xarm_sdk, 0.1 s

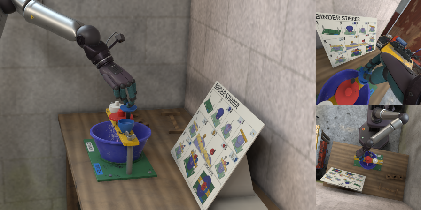R 537 -143 225, 25 11 -96, 38 -93 0, 5, tips 15 35 125, 24 54 126, 6 56 126, -10 42 56, -22 42 51. Base. Camera -10 -1604 746, 39 87 -32, 92 -39 4
arm.set_servo_cartesian([537.5, -143.0, 224.9, -179.7, -16.0, 22.1])
arm.set_gripper_position(45)
arm.move_thumb(15.5, 34.9, 124.8)
arm.move_index(24.0, 53.9, 126.0)
arm.move_middle(5.8, 56.1, 125.9)
arm.move_ring(-10.4, 42.2, 56.1)
arm.move_little(-21.7, 41.7, 50.7)
base.move(0.0, 0.0, 0.0)

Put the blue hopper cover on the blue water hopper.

arm.set_servo_cartesian([529.7, -147.5, 195.6, -179.7, -15.9, 22.4])
arm.set_gripper_position(0)
arm.move_thumb(16.3, 46.1, 121.7)
arm.move_index(22.7, 48.7, 124.2)
arm.move_middle(5.7, 50.9, 123.5)
arm.move_ring(-10.5, 42.1, 56.6)
arm.move_little(-21.3, 41.7, 50.5)
base.move(0.0, 0.1, 0.0)
